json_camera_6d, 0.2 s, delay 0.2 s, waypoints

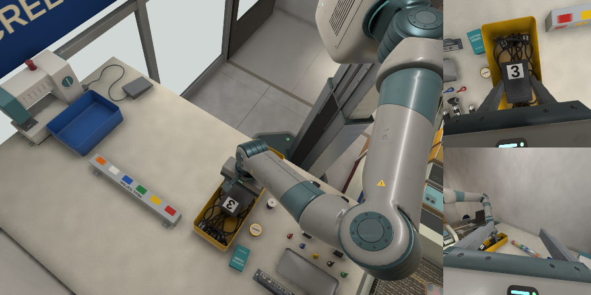R -225 -502 762, 8 93 -35, -99 10 3, 128. L 46 161 919, -12 55 82, -82 -52 22, 69. Camera 966, 6 -48 -87
{"right": {"position": [-0.225, -0.502, 0.762], "rotation": [-0.065, -0.349, -0.935, -0.995, 0.096, 0.034], "gripper": 0.128}, "left": {"position": [0.046, 0.161, 0.919], "rotation": [-0.553, 0.652, -0.519, -0.824, -0.520, 0.225], "gripper": 0.069}}

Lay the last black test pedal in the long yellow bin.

{"right": {"position": [-0.225, -0.502, 0.762], "rotation": [-0.064, -0.349, -0.935, -0.995, 0.095, 0.033], "gripper": 0.128}, "left": {"position": [0.047, 0.161, 0.919], "rotation": [-0.551, 0.653, -0.520, -0.825, -0.518, 0.224], "gripper": 0.081}}
